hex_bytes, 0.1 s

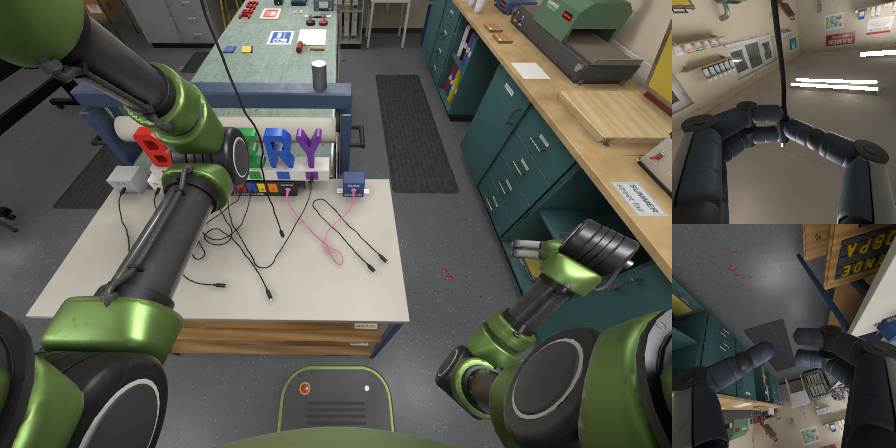R 485 585 318, -12 86 49, -98 -19 10, 18, tips 0 -18 130, 12 17 130, -12 17 130. L -161 -42 404, 52 -11 85, -84 -26 48, 2, tips 0 9 125, 12 -10 130, -12 -10 131. Base. Head 0 55. Camera 747, 0 82 57, 100 0 0

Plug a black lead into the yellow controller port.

800800800800800800DB78008008008008008008008008007FF8417B67FD7EE813FFF800800800800800800800800800800800800800800
